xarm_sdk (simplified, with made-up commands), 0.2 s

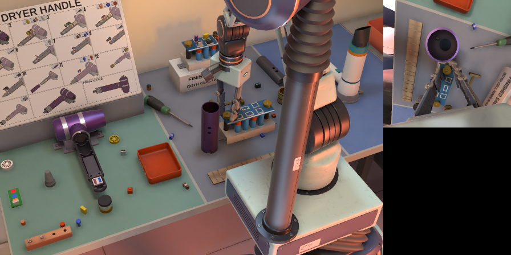R 397 10 100, 0 1 -100, 86 51 0, 30. Base. Camera -633 562 1125, 67 -29 -68, -39 -92 0
arm.set_servo_cartesian([396.9, 10.1, 100.2, 179.9, -0.3, 120.7])
arm.set_gripper_position(184)
base.move(0.0, 0.0, 0.0)

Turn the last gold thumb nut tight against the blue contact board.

arm.set_servo_cartesian([396.8, 10.0, 100.2, 179.9, -0.3, 120.3])
arm.set_gripper_position(0)
base.move(-0.1, 0.0, 0.0)
